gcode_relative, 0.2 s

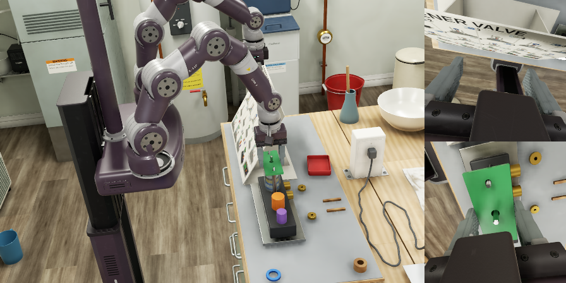R 422 -78 177, 1 0 -100, 100 -1 1, 56. L 424 234 314, 0 0 -100, 0 -100 0, 94. Base. Camera 221 -1419 1131, 1 84 -54, 99 -7 -9

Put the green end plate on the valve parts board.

T1 G91 G1 X0.5 Y-0.2 Z17.6 A0.0 B0.0 C0.0 S48.6
